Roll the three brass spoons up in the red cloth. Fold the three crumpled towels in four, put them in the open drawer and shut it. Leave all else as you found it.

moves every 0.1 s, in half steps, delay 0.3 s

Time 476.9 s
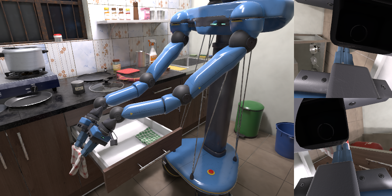C522 R411627426458567438448427456003e496572511 L422627413432566468551574544002e538573448

R548514546509500489500 L548514546509500489500
R548514546509500489500 L546514546509500489500
R544514540507500491500 L542512543507500491500
R539512537505500494500 L539512537505500494500
R537510535505500494500 L537512535505500494500
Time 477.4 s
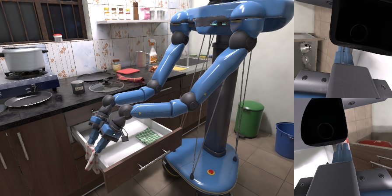C522 R423632438464574443443434451003e506586520 L434632424438573473557566549002e549585453

R539512535505500494500 L537512537505500494500
R539510535505500494500 L537510537505500494500
R537512535505500492500 L537510535505500494500
R535514533505500492500 L535514533505500494500
R533518529505500494500 L533520531507500493500
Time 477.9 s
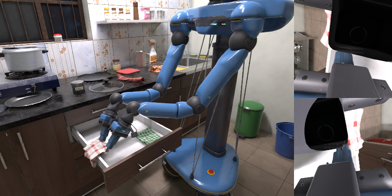C522 R434635448468579447439441448003e515594527 L445635435443579477561560552002e558592457

R533522529507500493500 L531520529507500493500
R533522529507500493500 L533520529505500494500
R533520529505500494500 L533520529505500494500
R533518531505500494500 L533520529505500494500
R531516529505500494500 L531516529505500494500
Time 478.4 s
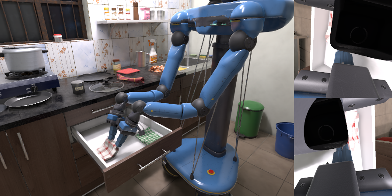C522 R445640458474584453434449445003e523600534 L456641444448584482565552556002e566597461

R528514526505500494500 L530514527505500494500
R528510524504500496500 L528510526503500494500
R530510525504500496500 L528510524503500494500
R530510525505500494500 L528510524506500495500
R526508524 L528510524506500495500
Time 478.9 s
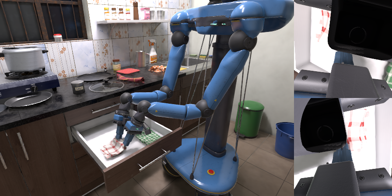C522 R453645465479588456432455442003e529603539 L465645452453587486568546558002e572600463

R517506515502498498500 L517506517
R506502503502498498500
R500500500
hold
hold
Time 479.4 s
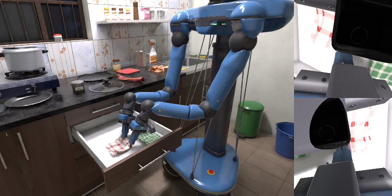C522 R459646470482589459431459441003e533604542 L470647457456589488569542559002e576601463

hold
L500498498
hold
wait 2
R511504509 L511502509502500498500
R520508518502502498500 L520506518504500496500
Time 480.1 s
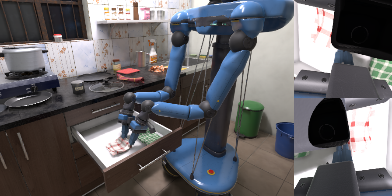C522 R459647470483590459431459441003e532604542 L470647456456589489569542559002e576601463

R522508524504502496500 L524508522504502496500
R520506522504500496500 L524506522504502496500
R519508516504500496500 L518506519504500496500
R515508511 L513508513504500496500
R511508509502500498500 L513508509504500496500
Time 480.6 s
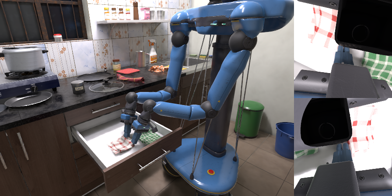C522 R463648475485591461429462440003e536605544 L475648461459591491571538560002e579602464

R511506509504498496500 L511506509504500496500
R506504505 L507504507
R502502502
hold
hold
